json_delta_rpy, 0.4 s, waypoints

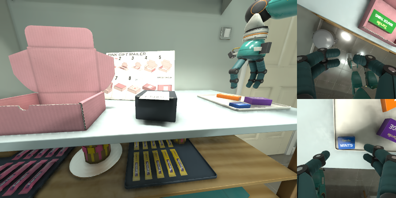R 339 -542 898, 0 -1 -100, -27 -96 0, 72, tips 0 -45 145, 12 44 146, -12 44 146. L 454 277 989, 14 -10 -98, 0 -99 10, 24, tips 0 21 130, 12 -20 131, -12 -20 131. Base. Head -28 14. Camera 175 -44 935, 86 -46 -24, -47 -88 0

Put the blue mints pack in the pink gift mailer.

{"right": {"position": {"x": 0.9, "y": 0.0, "z": -68.6}, "rotation": {"roll": 0.0, "pitch": -0.2, "yaw": 0.0}, "grip": 0.56, "thumb": {"thumb_x": 0.0, "thumb_y": 0.7, "thumb_z": 0.0}, "index": {"index_x": 0.0, "index_y": -1.0, "index_z": 0.0}, "middle": {"middle_x": 0.0, "middle_y": -1.0, "middle_z": 0.0}}, "left": {"position": {"x": 0.2, "y": -0.1, "z": 0.1}, "thumb": {"thumb_x": 0.0, "thumb_y": -0.5, "thumb_z": -0.6}, "index": {"index_x": 0.0, "index_y": -0.3, "index_z": 0.1}, "middle": {"middle_x": 0.0, "middle_y": -0.2, "middle_z": 0.1}}, "base": {"forward": 0.0, "left": 0.1, "turn_left": 0.0}}
